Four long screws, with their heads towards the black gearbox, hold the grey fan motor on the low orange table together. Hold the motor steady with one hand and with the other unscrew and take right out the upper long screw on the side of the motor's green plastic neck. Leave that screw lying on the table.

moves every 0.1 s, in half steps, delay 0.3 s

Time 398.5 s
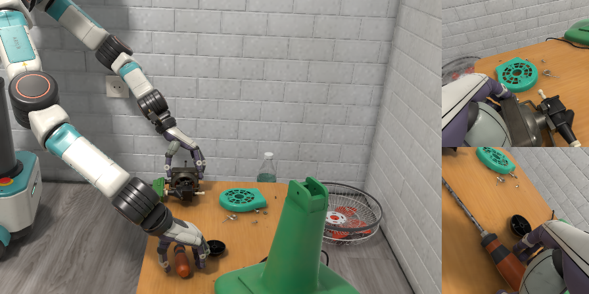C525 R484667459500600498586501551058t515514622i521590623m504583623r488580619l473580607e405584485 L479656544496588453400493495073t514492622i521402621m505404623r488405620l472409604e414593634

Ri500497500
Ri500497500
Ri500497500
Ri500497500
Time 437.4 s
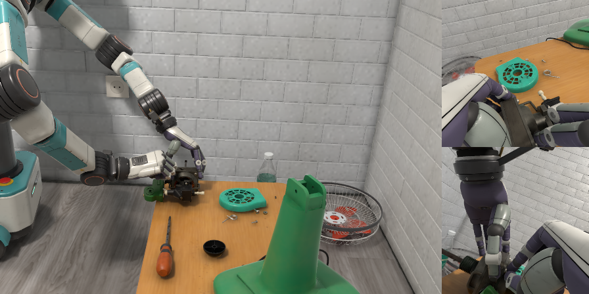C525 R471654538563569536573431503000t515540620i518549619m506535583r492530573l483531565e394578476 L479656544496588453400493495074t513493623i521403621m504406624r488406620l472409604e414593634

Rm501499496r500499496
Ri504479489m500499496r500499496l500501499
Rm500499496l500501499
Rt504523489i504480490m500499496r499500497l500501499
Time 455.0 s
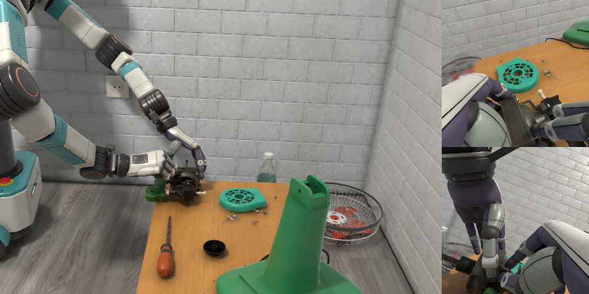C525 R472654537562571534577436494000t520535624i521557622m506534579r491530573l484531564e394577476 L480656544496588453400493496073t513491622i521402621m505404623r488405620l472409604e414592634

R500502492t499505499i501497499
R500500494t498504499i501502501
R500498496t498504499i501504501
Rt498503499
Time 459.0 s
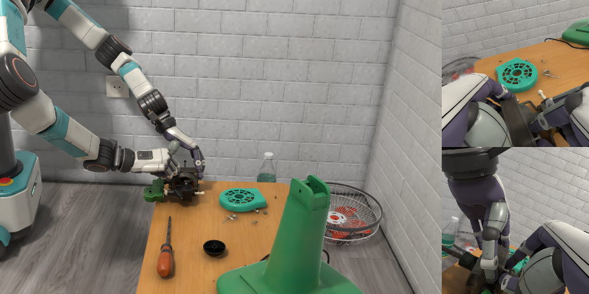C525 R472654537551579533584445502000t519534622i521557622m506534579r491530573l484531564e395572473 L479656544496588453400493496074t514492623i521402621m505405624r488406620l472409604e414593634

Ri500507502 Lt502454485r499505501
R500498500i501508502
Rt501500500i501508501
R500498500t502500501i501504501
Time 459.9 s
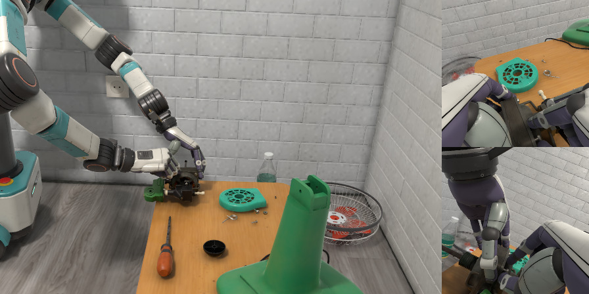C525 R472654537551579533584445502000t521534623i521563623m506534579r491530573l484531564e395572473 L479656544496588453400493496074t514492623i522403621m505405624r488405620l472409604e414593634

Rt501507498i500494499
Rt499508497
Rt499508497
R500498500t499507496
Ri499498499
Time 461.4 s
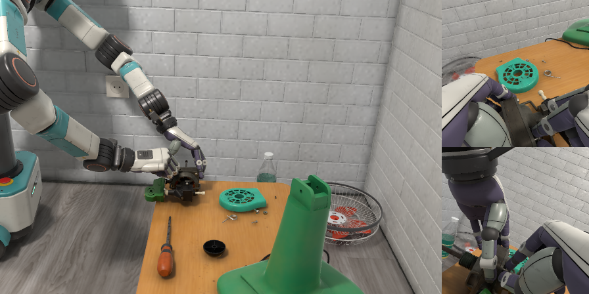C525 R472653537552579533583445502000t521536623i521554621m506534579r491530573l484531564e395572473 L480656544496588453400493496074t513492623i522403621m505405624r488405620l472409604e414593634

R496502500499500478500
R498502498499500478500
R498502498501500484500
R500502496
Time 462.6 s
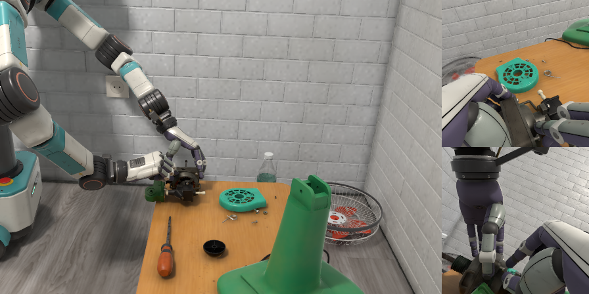C525 R472654536569564534567426502000t517537621i521558622m506534579r491530573l484531564e393580477 L479656544496588453400493496073t514492623i521402621m504405624r488405620l472409604e414593634

Ri500503501
Ri500502500
hold
hold
hold
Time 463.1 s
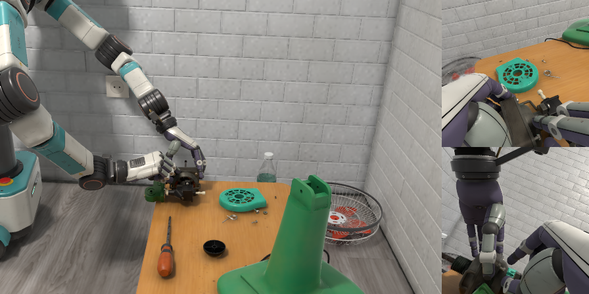C525 R472654536569564534567426502002t515533622i521565623m506534579r491530573l484531564e393580477 L479656544496588453400493496073t514492623i521403621m504405624r488406620l472409604e414593634

hold
R498500502500500508500
R498498504499498518500
R498496504499498522500
R498498502499500520500
R498498502499500516500
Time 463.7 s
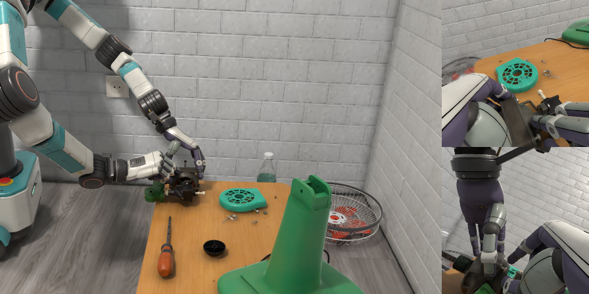C525 R471654536565568534572431503003t515532622i521566623m506534579r491530573l484531564e393578476 L479656544496588453400493496073t514492623i521403621m504405624r488406620l472409604e414593634

R498498502499498512500 Lt501454485r499505500
hold
R500500502500500502500
hold
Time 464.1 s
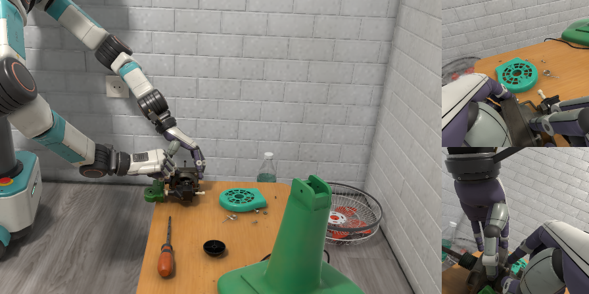C525 R471654537555576533580440504003t515532622i521566623m506534579r491530573l484531564e394573474 L479656544496588453400493496073t514492623i521403621m504405624r488406620l472409604e414593634

Li500526502r500507501
Ri500502500
R496502498i500501500
R494504498
R494504498i500498500
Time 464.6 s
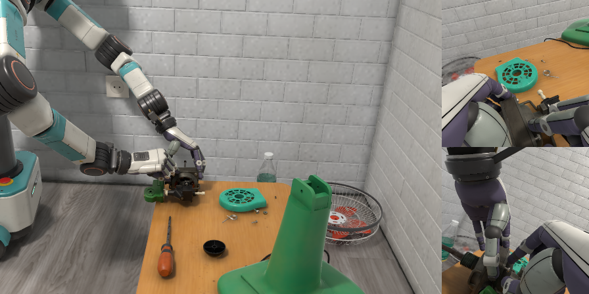C525 R471654537555577533581441504003t515532622i521566623m506534579r491530573l484531564e394573474 L479656544496588453400493496073t514492623i521403621m504405624r488406620l472409604e414593634

R496504500
R496500500
R494498500i500500499
R492498500i500503500
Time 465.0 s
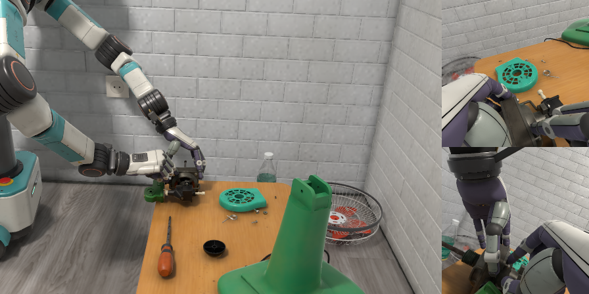C525 R470655536555577533581441504003t515532622i521566623m506534579r491530573l484531564e393574474 L479656544496588453400493496073t514492623i521403621m505405624r488406620l472409604e414593634

R492498500i500505501
R494498500i500505500
R494498500i500501500
R496494500i500497500
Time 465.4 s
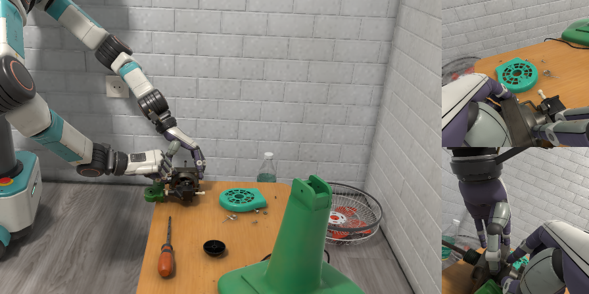C525 R468654536555577533581441504004t515532622i521568624m506534579r491530573l484531564e393573473 L479656544496588453400493496073t514492623i521403621m505405624r488406620l472409604e414593634

R500492500i500495500
R506492500i500495500
R510494501
R508496500i500499500
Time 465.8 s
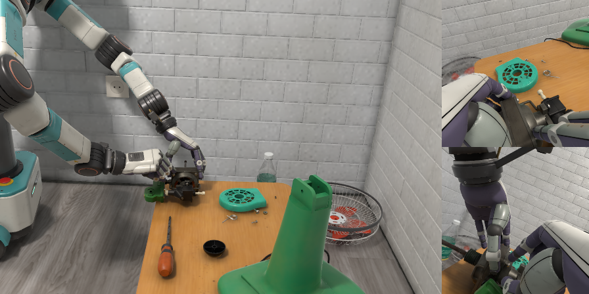C525 R467654536555577533581441504005t515532622i521569624m506534579r491530573l484531564e393572473 L479656544496588453400493496073t514492623i521403621m505405624r488406620l472409604e414593634

Lt500454485m501518499r499506501
hold
R500500500
Ri496499500m500502508r500502505l498502507
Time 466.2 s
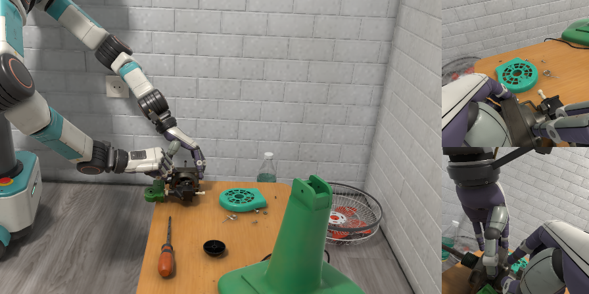C525 R469653536555577533581441504003t515532622i521565623m506534579r491530573l484531564e393572473 L479656544496588453400493496073t514492623i521403621m505405624r488406620l472409604e414593634

R506502500500500504500i496498500m500502507r500501503l499502507
R512502501500500508500m500502506r500501503
R512502501500500508500i497498500r500500501
R510502501l500500501
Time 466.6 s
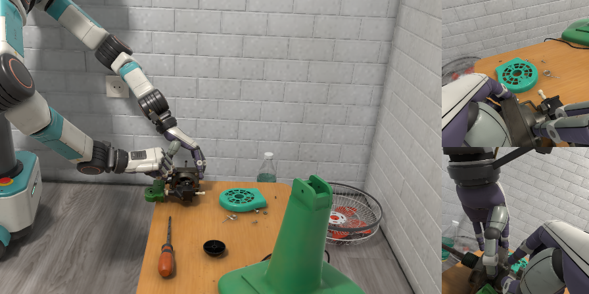C525 R469653536554577533581441504003t515532622i519565623m506535583r491531576l482532567e393572473 L479656544496588453400493496073t514492623i522403621m505405624r488405620l472409604e414593633

R506502500500500502500l500500501
R502500502
R500498504
hold
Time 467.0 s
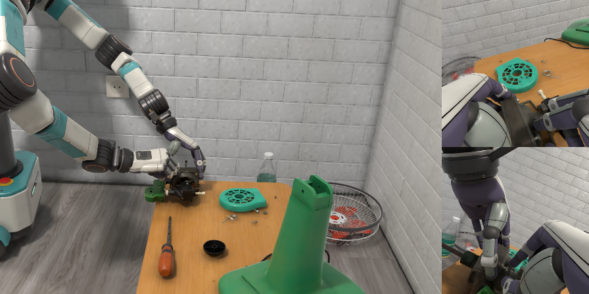C525 R471654537551579533583445504003t515532622i516563622m506537587r491531578l482532570e394572473 L479656544496588453400493496073t513492623i522403621m505405624r488405620l472409604e414593633

R500500502
hold
hold
hold
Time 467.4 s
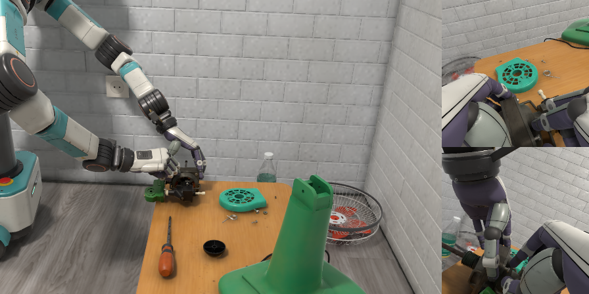C525 R471654537550580533584445504003t515532622i516563622m506537587r491531578l482532570e394572473 L479656544496588453400493496073t513492623i522403621m505405624r488405620l472409604e414593633

R500498502
R500498504
R502498504
hold
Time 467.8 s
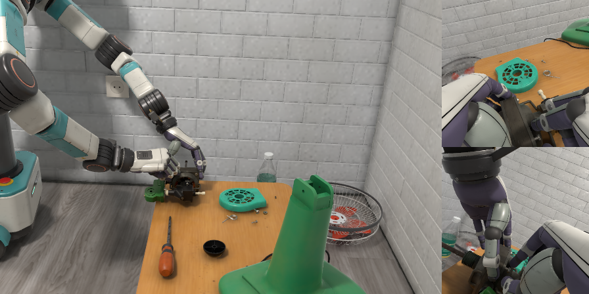C525 R471654537551580533584445504003t515532622i516563622m506537587r491531578l482532570e394572473 L479656544496588453400493496073t513492623i522403621m505405624r488405620l472409604e414593633

R500500500
hold
Rt500502500i500498500
Rt500506500i501495499
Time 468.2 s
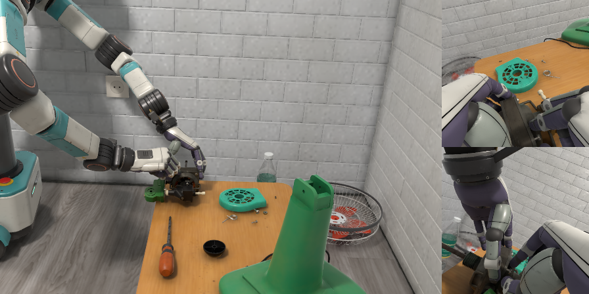C525 R472654538551580533584445504003t515532622i516563622m506537587r491531578l482532570e394572473 L479656544496588453400493496073t513492623i522403621m505405624r488405620l472409604e414593633

hold
Rt500505499
Rt500505500
Ri499503501
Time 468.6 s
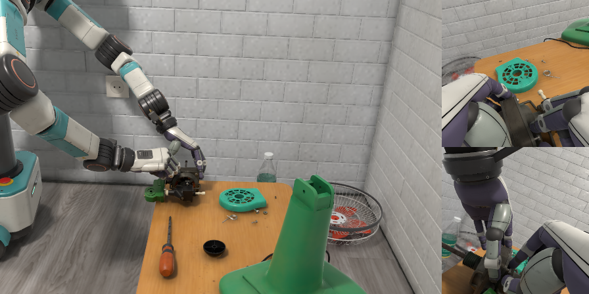C525 R472654538551580533584445504000t515536622i516560622m506537587r491531578l482532570e394573473 L479656544496588453400493496073t513492623i522403621m505405624r488405620l472409604e414593633

Rt501507497i500501500r500500499
Rt503523487i503483494m500498496r500499496l501499498
Rt506537475i507466483l501499496
Rt507538473i507463480m500498496r500499496l502499496
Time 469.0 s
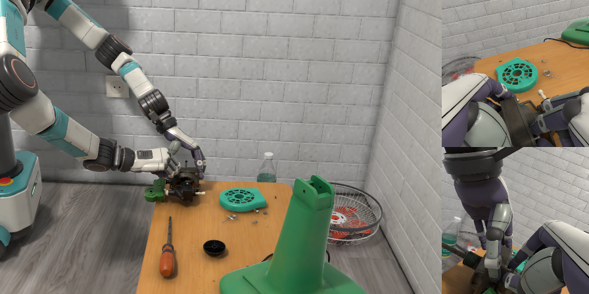C525 R472654538550580533584445504000t515539623i516560622m506537587r491531578l482532570e394573473 L479656544496588453400493496073t513492623i522403621m505405624r488405620l472409604e414593633

Rm500498496r500499496l502500496
Rt505533477m500498496r500499496l502500496
Rt506535476i507468480m501498496r500499496l501499496
Rt506538475i507466478m501498496r500499496l500499496
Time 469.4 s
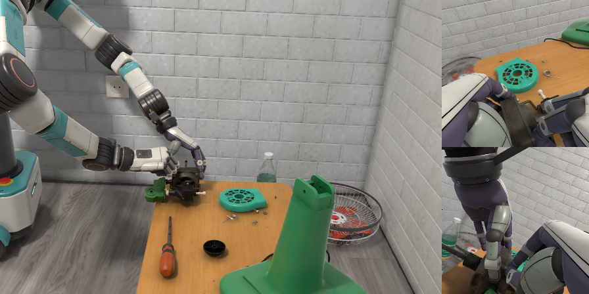C525 R471653538551580533584445504000t517546618i518551619m506536584r492530575l483531566e394572473 L480656544496588453400493495073t514491623i521402621m505404624r488405620l472409604e414593633

Rt507537477i507468480m501499496r500499496l500499496
Rt506534478i506469481r500499496
Rt507536477i507467480r500499496l500501498
Rt508533480i505472484m500499496
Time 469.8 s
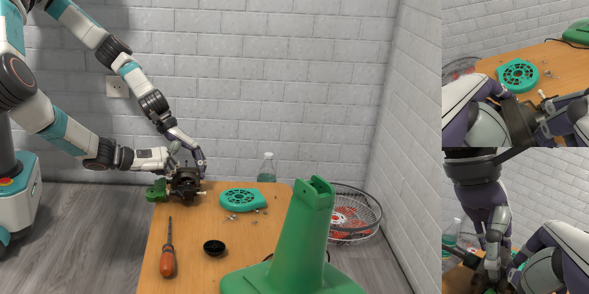C525 R471653538551579533584445504000t515546619i518553620m506537582r492529570l483530561e394572473 L480656544496588453400493495073t514491622i521402621m505404623r488405620l472409604e414593633

Rt509529484i504478488m500498497r500500497l500501500
Rt509525488i503483492m500498498r500501499l501500502
Rt508519492i501489495m501497499l501500503
Rt508514495i501494498m501496500r500501501l500500504
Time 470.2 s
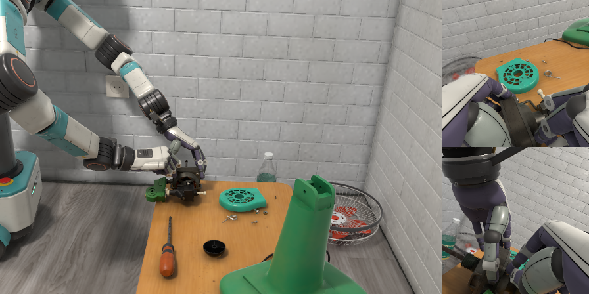C525 R472653538551579533583445504000t510549619i518549619m506540581r492528567l483531558e394572473 L480656544496588453400493495073t513491622i521402621m505404623r488405620l472409604e414593633

R498504502t506510496i498498499m501496500r499501502l500500504
R498496506t502495501i494506501m500496501r499501505l500501507 Lt503456486m501520499r499507501
R500490500t504497501m500496502r499501506l500501507
R500488496m500496503r500501505l500501507
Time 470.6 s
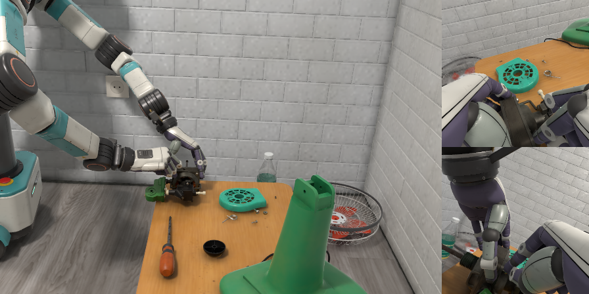C525 R472653538551579533583445504000t511547621i520549619m506541582r492529569l483531561e394572473 L480656544496588453400493496073t513491622i521402621m505404623r488405620l472409604e414593634

R500488492t504517492i503486494m501498501r500501502l500501503
R501484482502500506500t503520491i503483493m501498498r500500498l501500500
R503480472503500512500t502521490i501483493m501498497r500499496l501500498
R506476468507498520500t502521490i498485493m500498497r500499496l501500498
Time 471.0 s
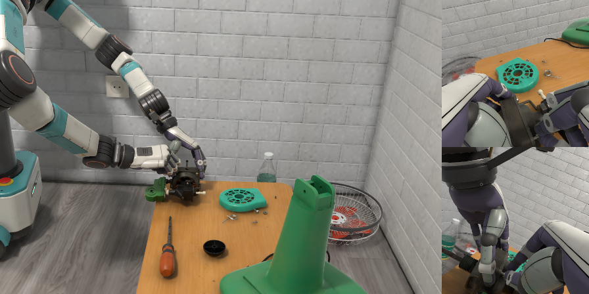C525 R472651537551580533584445504000t515542623i517554621m506537585r491531576l483531567e394571473 L480656544496588453400493496073t513491622i521402621m505404623r488404620l472409604e414593634

R506474468509496526500i501484493m500498497r500499496l500500498
R506472470508496528500t501507497i499498499m500498498r500500498l501500500
R505472472508498528500t502504498i500502500r500500498
R503482482505498518500t502503499i500503501m500498499r500500501l500500503
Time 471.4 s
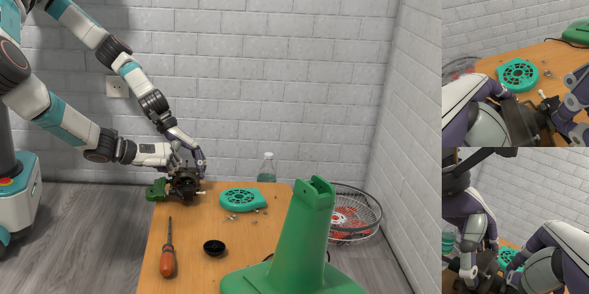C525 R472647531540584537590456503000t514543622i518551620m506537584r492530573l483531565e393563470 L480656544496588453400493496073t513491622i521402621m505404623r488404620l472409604e414593634

Rt502506498i501499499r499500500l500500502
R500500500500500502500m500498498r500500498l500500501
Rl501500499
Rm501498497r500500497
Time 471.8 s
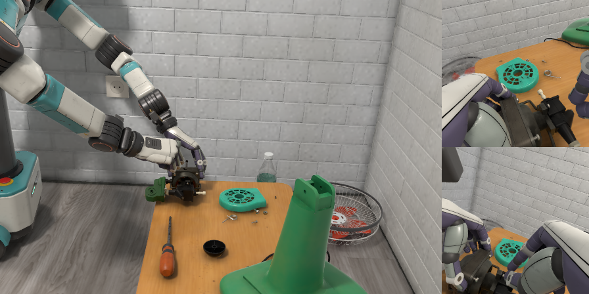C525 R473642527526587541596471503000t514542622i518554620m506537583r492530573l483531565e392554467 L480656544496588453400493496073t513491622i521402621m505404623r488404620l472409604e414593634

L500500500
Rr500500498
Rt501507498
hold
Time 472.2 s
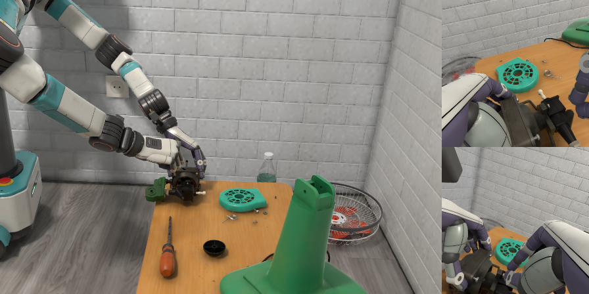C525 R473642527525588541596471503000t515542622i518553620m506536581r492530572l483531564e392553467 L480656544496588453400493496073t513491622i521402621m505404623r488404620l472409604e414593634

Ri500497500
L498500500t504455486m500520499
Rt500501500i498513503m500501503r499501503l500501504
Rt500496501i498515502
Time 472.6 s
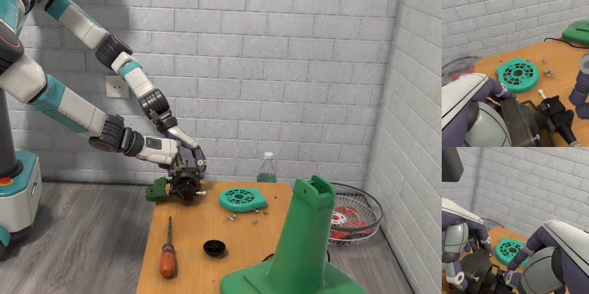C525 R473642527525588541596471503000t515542622i518553620m507536581r492530572l483531564e392553467 L480656544496588453400493496073t513491622i521402621m505404623r488405620l472409604e414592633

Rt499482503i497526502r500501503
Rt499464503i499532499r500501503l500501502
Rt500459500i500532496m500500503r500500502l500501502
Rt501469497m500500501r500500502l500501502
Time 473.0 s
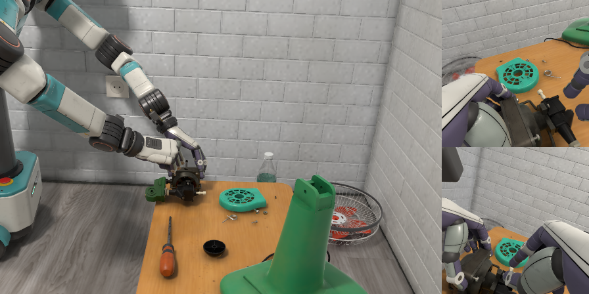C525 R473642527525588541596471503000t515539623i516565623m507537583r491531575l482531567e392553467 L480656544496588453400493496073t513491623i521402621m504404623r488405620l472409604e414592634

Rt500480496i500512497m500500502l500500502
Rt500489497
Rt500495498
Rt500500499i500498501l500500501
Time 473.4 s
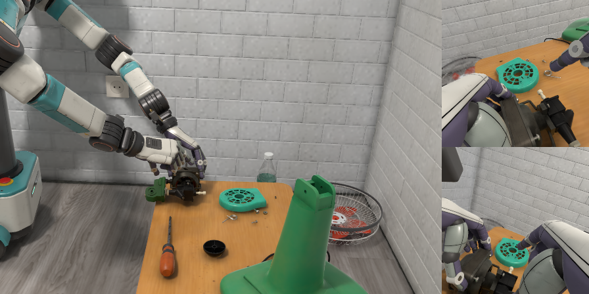C525 R473642527525588541596471503056t515497624i516600620m507537585r491531578l482532569e392553467 L480656544496588453400493495073t513491623i521402621m504404623r488405620l472409604e414592634

Rt500505500i500494502
R500500502t500508500i500492502
R500504502500500498500t500510500i500491502
R500506504500500496500t500510499i500491498
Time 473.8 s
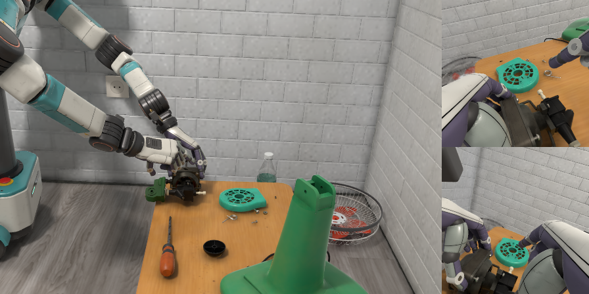C525 R473642527525588541596471503063t515491622i516602619m507537586r492531578l482532570e392553467 L480656544496588453400493495073t513491623i521402621m504404623r488405620l472409604e414593634

R500506504t500510494i500491494
R500506504500502498500t500511487i500490488
R500506504500502496500t500510487i500490486
R500506504502500496500t501510490i501490490
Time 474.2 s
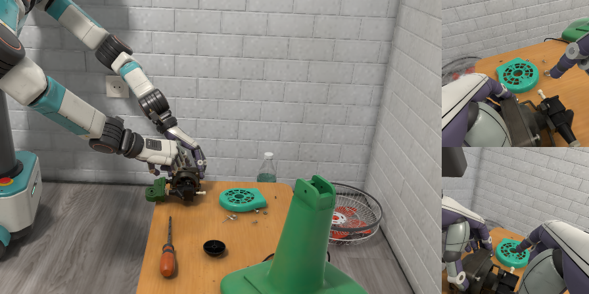C525 R473644528527587541595470503043t515505620i516588619m507537586r492531578l482532570e392555467 L480656544496588453400493496073t513491623i521402621m504404623r488405620l472409604e414593634

R502506504502500496500t501509494i501490495
R502506504t501510496i501490499
R500506504500500498500t501510497i501490499
R500506504500500496500t501511499i501490499
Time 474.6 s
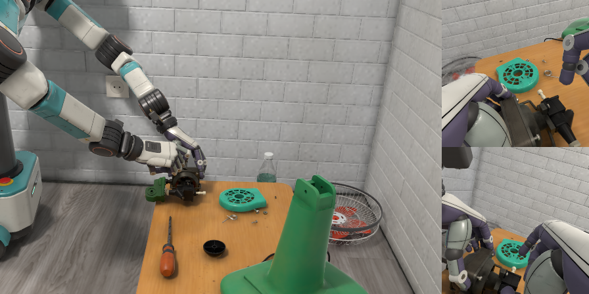C525 R473645529529586542594467502023t516518607i516576606m507537586r492531578l482532570e393557468 L480656544496588453400493495073t513491623i521402621m504404623r488405620l472409604e414593634

R500506506t501509499i501495499
R500506506500502496500t501507500i501495499
R500506504t500505500i501496500
R502506504500500498500t500499498i501494497m500499499r500500498l501500500
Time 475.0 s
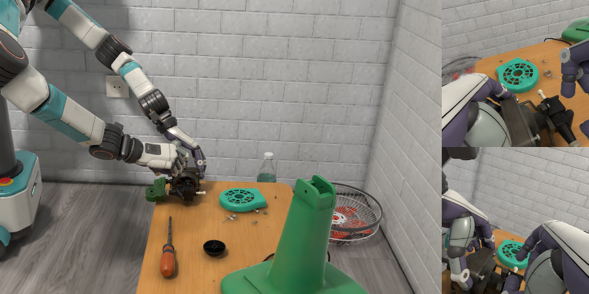C525 R473647529531585542594465502007t517529604i518565605m507537586r492531578l482532570e393559468 L480656544496588453400493495073t513491623i521402621m504404623r488405620l472409604e414593634

R502506506500500498500t500495500i500499500m499500500r500500499l500500501
R500508508t500498500i500499500
R500508508500500498500t500503501i500501501m500500501
R500508508
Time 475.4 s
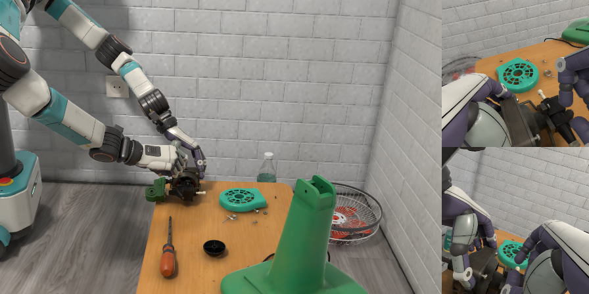C525 R474648531533585542593463501000t518534603i519559603m507536586r492531578l482532570e393561469 L480656544496588453400493495073t513491623i521402621m504404623r488405620l472409604e414593634

R500510508t500505498i500495498m500499500l501500500
R499510510t501511494i502488493m500498496r500499496l501500497
R499508510t500501500i500499500m499500500r499500500l501501500
R499508510i499505502m500501501r500500501l500501501
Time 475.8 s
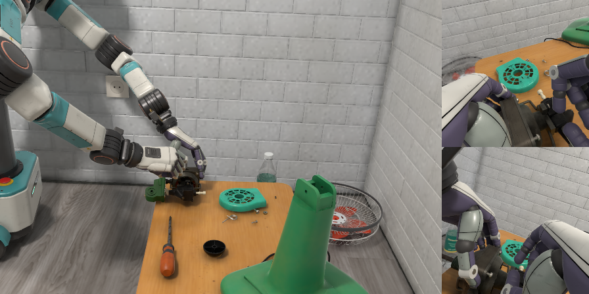C525 R474651533534584542593463501000t518535604i519559604m506536587r492532578l482532570e394564470 L480656544496588453400493495073t513491623i521402621m504404623r488405620l472409604e414593634

R499510510
R499510510
R497508510
R498508508
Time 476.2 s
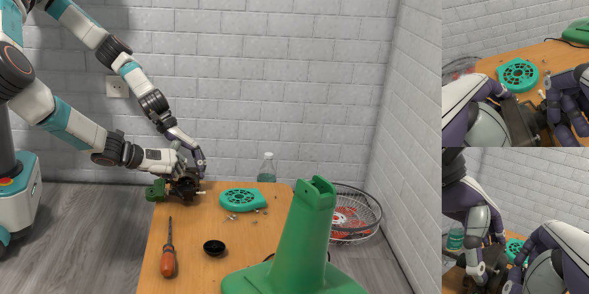C525 R474653535534584542593462501000t518538603i519557603m506536586r491531578l482532570e394566471 L480656544496588453400493495073t513491623i521402621m504404623r488405620l472409604e414593634

R500510508
R500510508
R500506508
hold
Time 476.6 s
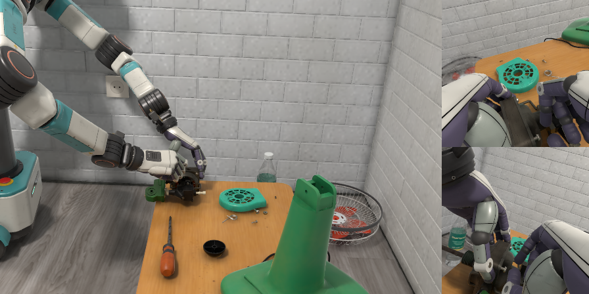C525 R473655537534584542593462501000t518537604i519559604m506536587r492531578l482532570e395569472 L480656544496588453400493495073t513491623i521402621m504404623r488405620l472409604e414593634

R500500502
hold
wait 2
R498498504
R498500506
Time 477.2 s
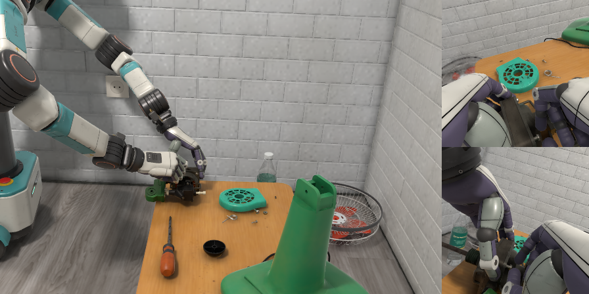C525 R473656538534584542593463501000t518537604i519559604m506536587r492531578l482532570e395570473 L480656544496588453400493495073t513491623i521402621m504404623r488405620l472409604e414593634

R500500508
R500500506
hold
hold
hold
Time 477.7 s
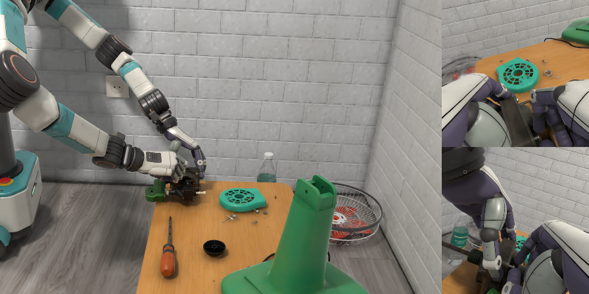C525 R473656539534584542593463501000t518537604i519559604m506536587r492531578l482532570e395571473 L480656544496588453400493495073t513491623i521402621m504404623r488405620l472409604e414593634

Rt500503500i501497500
Rt500505501i501496500
Rt500504500
Ri500496499
Rt500499499i500498499r500500499
Rt501503497i501495497m500499497r500499496l501499498
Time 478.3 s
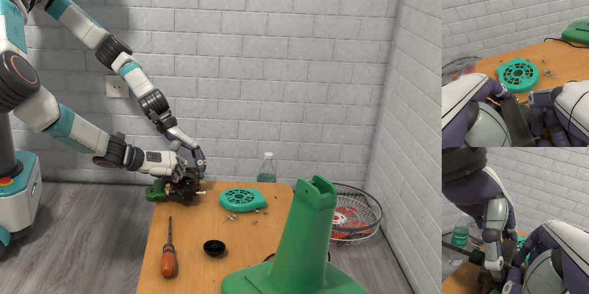C525 R473656539534584542593463501000t518539604i520557604m506536587r492531578l482532570e395571473 L480656544496588453400493495073t513491623i521402621m504404623r488405620l472409604e414593634

Rt501507495i502493495m500498496l502499496
Rt501508495i502492495m500498496r500499496
Rt501509494i501491494m500498496r500499496l502500496
Rt500510494m500498496r500499496l501499496
